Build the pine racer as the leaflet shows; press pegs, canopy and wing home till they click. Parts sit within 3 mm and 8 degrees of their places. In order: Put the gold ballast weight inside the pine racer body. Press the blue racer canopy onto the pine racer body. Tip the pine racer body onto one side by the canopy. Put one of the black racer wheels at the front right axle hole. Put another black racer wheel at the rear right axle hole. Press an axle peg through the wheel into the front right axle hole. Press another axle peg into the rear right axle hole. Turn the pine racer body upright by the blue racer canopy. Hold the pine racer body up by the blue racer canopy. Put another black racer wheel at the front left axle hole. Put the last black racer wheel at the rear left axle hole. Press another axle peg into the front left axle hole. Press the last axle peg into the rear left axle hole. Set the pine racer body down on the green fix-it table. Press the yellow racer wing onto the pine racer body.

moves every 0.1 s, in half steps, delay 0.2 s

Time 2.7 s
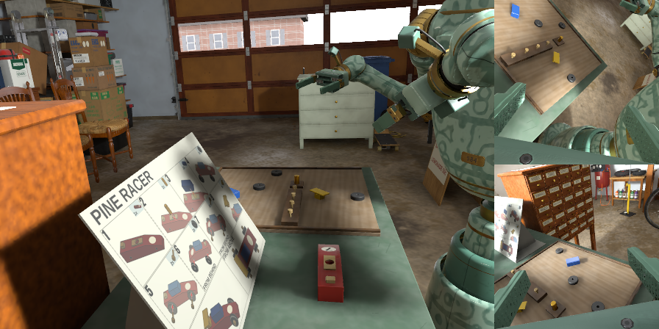C516 R548533571417518447445492583110e653555572 L569530423488549586586462533110e639529351

R470432456476500546500e490508498
R472434466472504542500e488508496
R472442478466510536500e488508496
R468456490462518526500e490506496
R462476498460522514500e490508496
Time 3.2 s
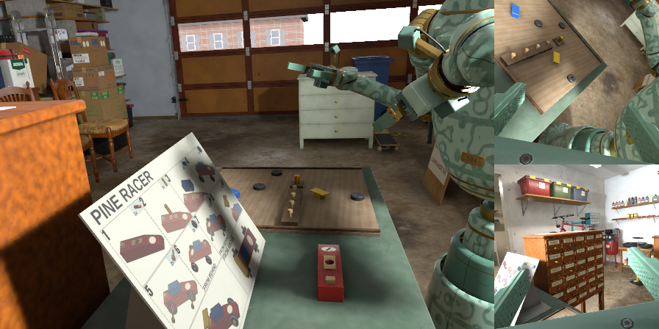C516 R540516560420473447449485585110e650556572 L569530423488549586586462533110e639530351

R456500502460526502500e490508494
R452528504462526488500e490508496
R448558496464524472500e490506496
R448588480468518456500
R450612460475510444500e482504502
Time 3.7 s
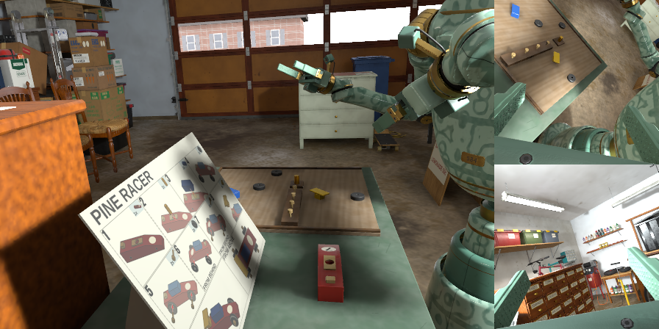C516 R528516559412458477469514594110e647558571 L569530423488549586586462533110e639529351

R459624442481502436500e474506506
R471626424487492430500e464504510
R485618414491484430500e456500516
R497606412495480432500e446496519
R507590418499480436500e438494523
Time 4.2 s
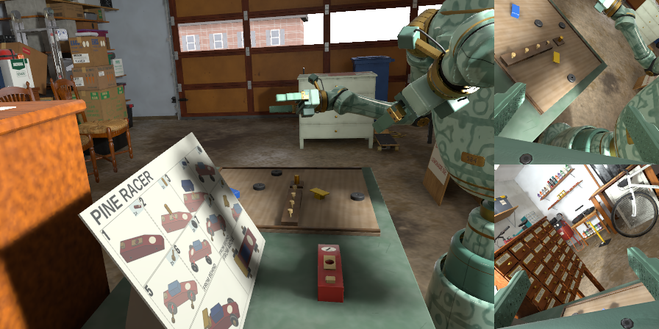C516 R517546545401505485489544589110e641560571 L569530423488549586586462533110e639530351

R517576430505480440500e434490525
R523564444511480444500e432486525
R526550460514482450500e432482523
R528540474518484454500e434480521
R532532486522486458500e436478519
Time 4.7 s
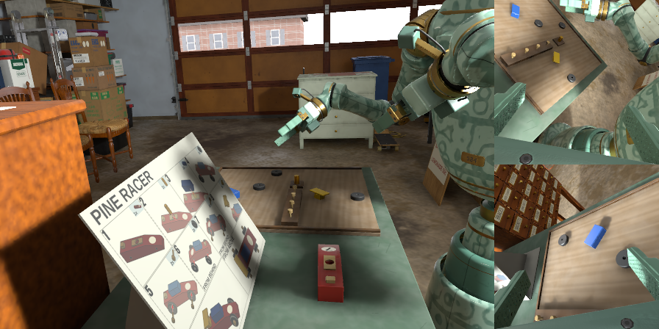C516 R520567527422555471498545589110e626559576 L569530423488549586586462533110e639529351

R532524498524486464500e442476517
R530516506526488468500e446476515
R526510514526488472500e450474514
R524506520526490476500e458474512
R520502524524490480500e464476510
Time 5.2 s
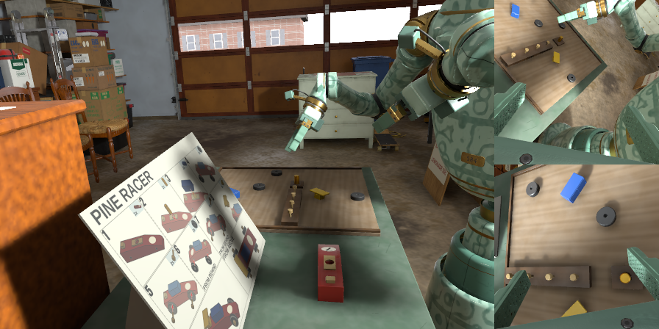C516 R528574525448582477499526596110e611554581 L569530423488549586586462533110e639530351

R516498524522492484500e468480508
R512496522520494488500e472482508
R510496518518494490500e476484506
R508496516514494492500e482486504
R506496514510496494500e488490504
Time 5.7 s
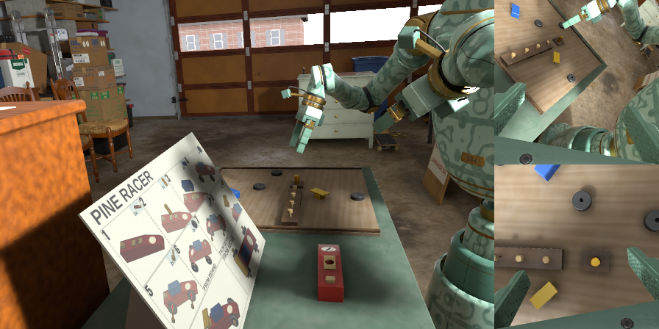C516 R533574531462592492495507600110e603548583 L569530423488549586586462533110e639530351

R504496508506498496500e492494502
R502498504e496496500
R500500502502500500500
hold
R500498500
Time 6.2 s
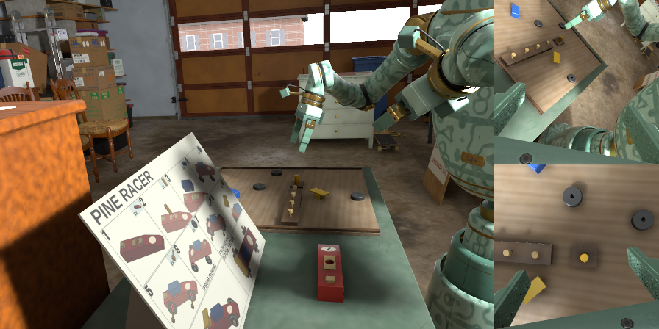C516 R534573533466594497492500600110e600546584 L569530423488549586586462533110e639529351

hold
hold
L500494502504500504500
L496486506508502508500e500500500
L492478510512504512500e500496498
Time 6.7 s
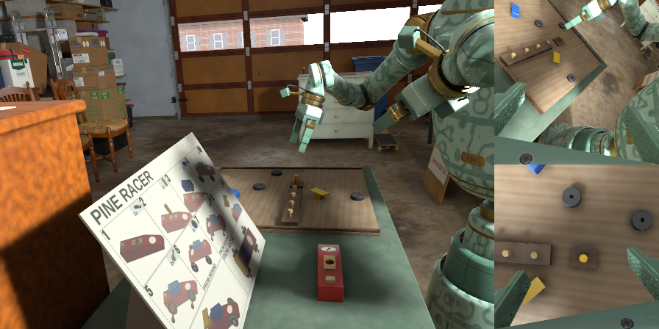C516 R534573533466594497492500600110e600546584 L569530423488549586586462533110e639529351

L486468510516502518500e500496498
L482458510522500524500e502500498
L478448510528498528500e504500498
L472440506532496532500e504498498
L464432500534490536500e504498498
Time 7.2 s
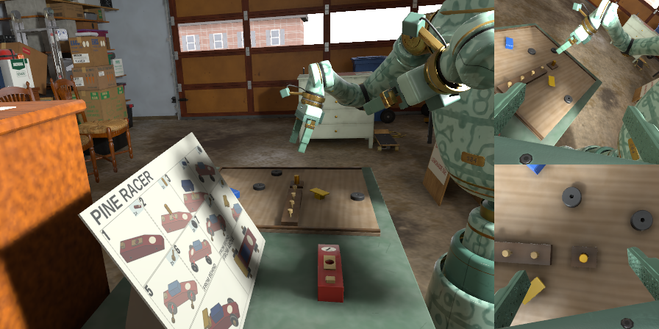C516 R534573533466594497492500600110e600546584 L566523425483534593592471527110e639529351

L456426490538484538500e504498496
L448422478540476538500e504498496
L438424461538466536500e504500498
L431428445536458532500e506500498
L425438427534450526500e506498498
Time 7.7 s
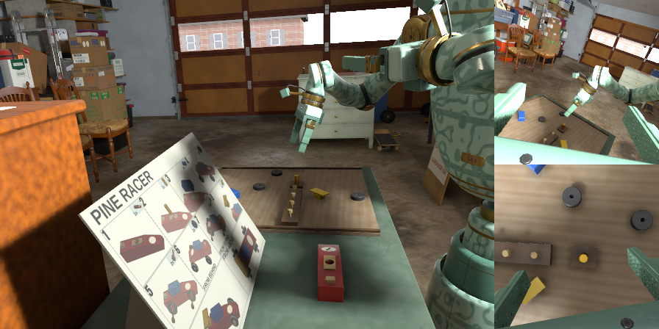C516 R534573533466594497492500600110e599546584 L554504423466495594594492534110e639528350

L419454409530442518500e506498496
L415476393524436508500e506500496
L415502385516432498500e506500498
L419526377510432486500e506498498
L429554377502434476500e506498498
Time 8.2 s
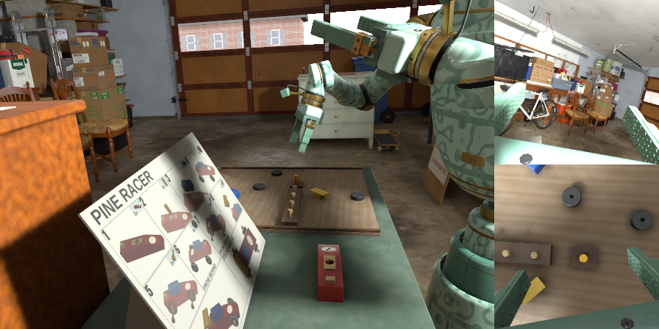C516 R534573533466594497492500600110e599546584 L533493401430467563568494573110e640527349

L443580383496440464500e506500496
L459600396490448456500e506498496
L475614410486458448500e504498498
L493620424485468444500e504498498
L509626442485478440500e504498498
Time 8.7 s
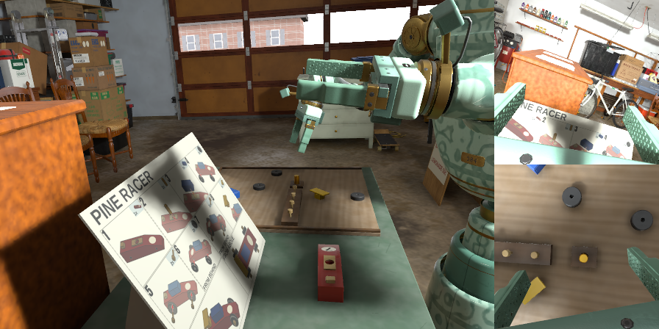C516 R534573533466594497492500600110e599546584 L517511372402492518519486597110e641526348

L522622458485488440500e502496496
L532614474487498442500e502494496
L542604488489506446500e502494498
L546588496490512452500e502496498
L546574504492514458500e502496498
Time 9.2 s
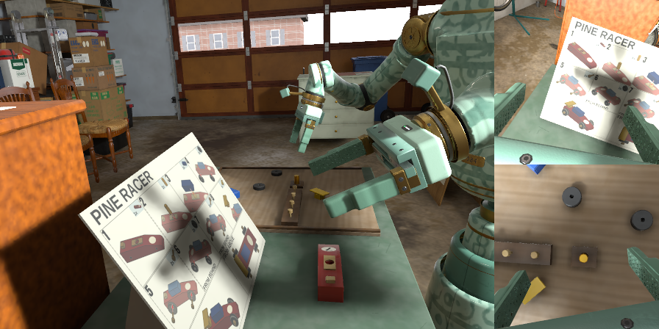C516 R534573533466594497492500600110e599546584 L521543360410543503502497600110e642525348

L544562508494516464500e500496498
L540548510496516468500e500496498
L534536510496514476500e498498500
L524524508498512482500
L516514506500508488500
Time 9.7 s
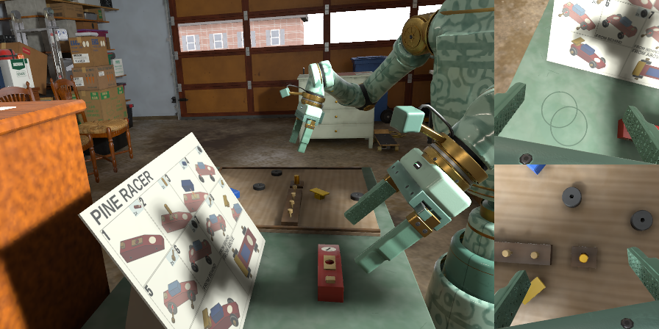C516 R534573533466594497492500600110e600546584 L533560361430571510515501599110e643525347

L508506504
L504502502
hold
hold
hold
R500504498e486458532 L500504500
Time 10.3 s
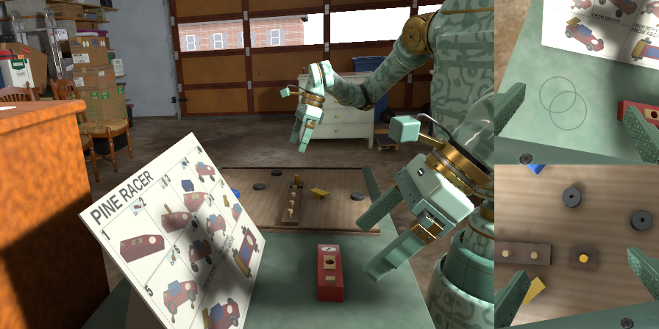C516 R534573533466594497492500600110e600546584 L536563362436575513520500598110e643524347

R500518496e455386570 L500520500e498528500
R502534498e437344573 L500534500e496546498
R502536498498498498500e440358543 L500536500e496548496
R502522498e460402516 L500522498e498532496
Re480442504 L502504500e500514498
